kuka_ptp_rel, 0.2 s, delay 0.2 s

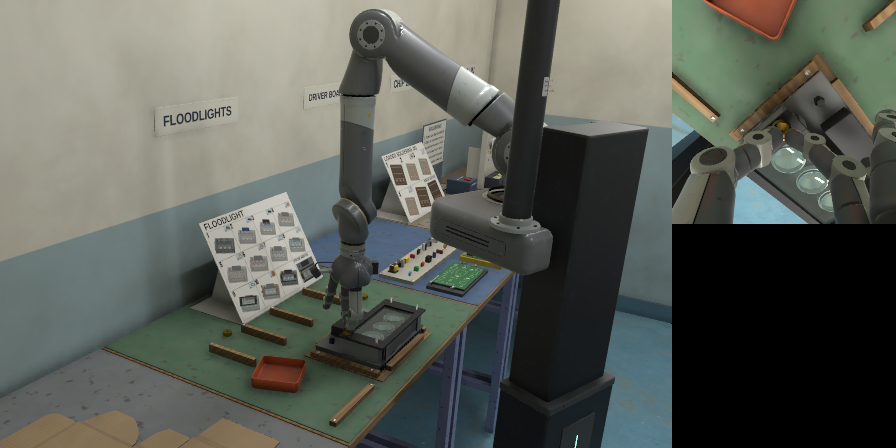R joints -34 51 1 130 31 -2 25, 355 201 115, 0 0 -100, 93 -36 0, 0, tips 0 -13 176, 30 105 172, 0 11 178, -30 104 172. Torso joints 988. Base. Camera -790 1114 830, 76 -57 -31, -59 -81 4

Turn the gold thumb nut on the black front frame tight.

PTP_REL {A1 1.32, A2 0.01, A3 1.15, A4 0.20, A5 12.53, A6 -0.87, A7 12.80}
GRIP(0.0)
SET_ring({ring_x 0.0, ring_y -3.3, ring_z 0.9})
